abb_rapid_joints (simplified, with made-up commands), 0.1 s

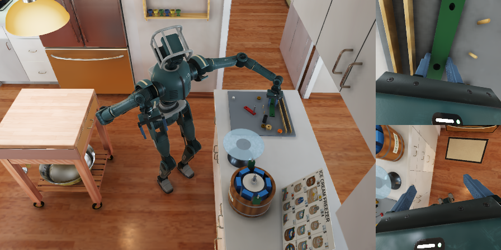R joints 129 77 -85 111 -80 107 -125, 390 -380 372, 42 0 -91, -32 -94 -15, 110. L joints 91 71 -112 55 111 -70 -71, 455 603 25, 9 -11 -99, -76 -65 0, 36. Torso joints 458. Base. Camera 1277 -893 1507, -53 43 -73, 64 77 0
T_ROB_R: MoveAbsJ [129.1,77.4,-84.6,110.5,-80.1,106.7,-124.7], v10, fine, tool0;
T_ROB_R: g_MoveTo 110.0;
T_ROB_L: MoveAbsJ [91.2,71.0,-112.1,54.6,110.8,-70.4,-70.6], v10, fine, tool0;
T_ROB_L: g_MoveTo 35.8;
Set_torso [457.7];
Set_base [0.0,0.0,0.0];

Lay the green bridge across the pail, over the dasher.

T_ROB_R: MoveAbsJ [129.1,77.5,-84.6,110.5,-80.1,106.7,-124.8], v10, fine, tool0;
T_ROB_L: MoveAbsJ [92.3,71.3,-111.9,55.6,109.9,-71.3,-69.6], v50, fine, tool0;
T_ROB_L: g_MoveTo 29.8;
Set_base [0.2,-0.1,0.0];
